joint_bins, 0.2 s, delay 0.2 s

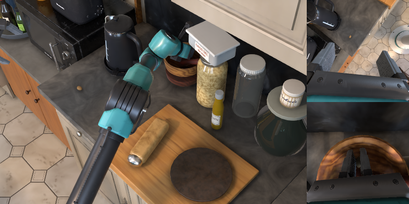R joints 3 52 67 -75 35 -114, 906 -385 119, 62 -36 -70, -40 -91 12, 13. L joints -33 4 99 -3 56 111, 488 93 418, 32 -48 -82, -91 8 -40, 94. Camera -277 -654 1210, 62 23 -75, 28 -96 -6

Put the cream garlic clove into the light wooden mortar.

128 128 128 128 128 128 77 128 128 128 128 128 128 255
